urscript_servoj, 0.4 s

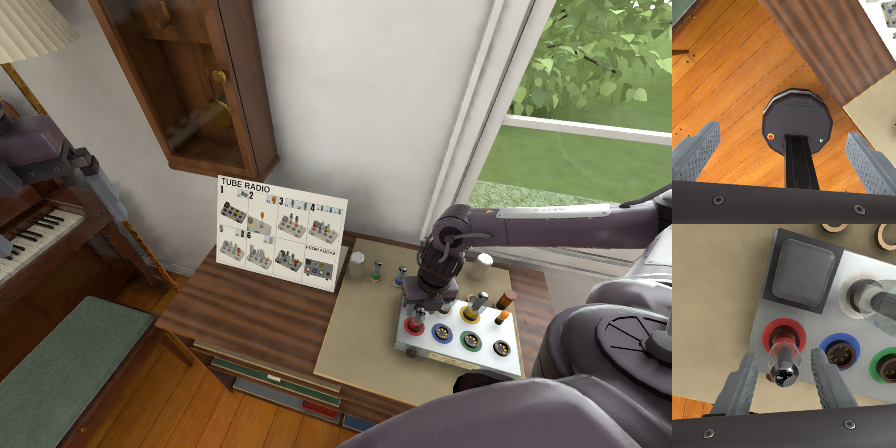R joints 73 85 -106 114 -60 -15 140, 323 -387 142, 0 0 -100, -42 -91 0, 46. L joints 149 18 -132 90 -75 55 149, 493 136 549, 0 0 -100, 0 -100 0, 110. Torso joints 867. Base. Head -29 46. Camera 126 -41 799, 61 -33 -72, -48 -88 0
servoj([1.2755, 1.4848, -1.8515, 1.9945, -1.0444, -0.2552, 2.4480]) # right
rq_move(148) # right
servoj([2.6046, 0.3087, -2.3064, 1.5755, -1.3005, 0.9571, 2.5918]) # left
rq_move(0) # left
set_torso([0.867])
set_base([0.000, 0.000, 0.0000])
set_head([-0.5005, 0.7986])

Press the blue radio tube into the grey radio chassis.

servoj([1.3588, 1.3666, -1.8560, 1.7697, -1.0929, -0.1356, 2.3041]) # right
servoj([2.6063, 0.3031, -2.3094, 1.5675, -1.3031, 0.9632, 2.5858]) # left
set_torso([0.865])
set_base([0.000, 0.000, 0.0001])
set_head([-0.4987, 0.7989])
